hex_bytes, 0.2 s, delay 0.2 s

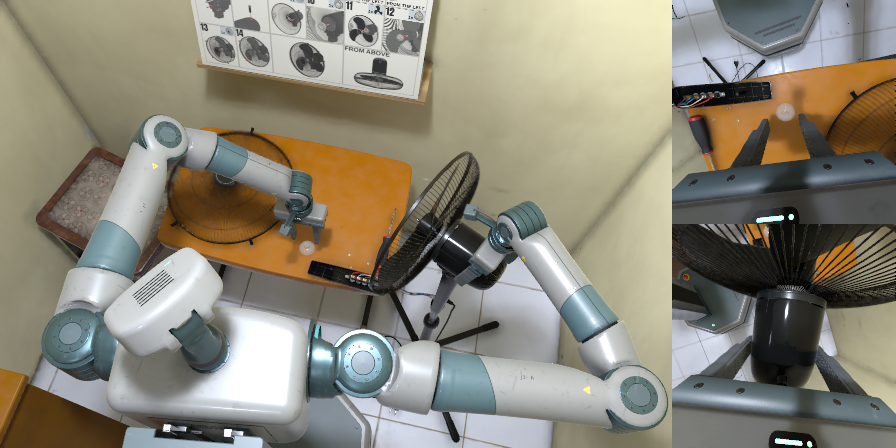R 274 1276 523, -14 98 13, 63 -1 78, 108. L -127 1520 701, 1 100 -2, -97 2 23, 55. Base. Camera 2259, -3 90 44, 100 3 0

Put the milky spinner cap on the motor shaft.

8008008008008008003CD800800800800800800929800800800
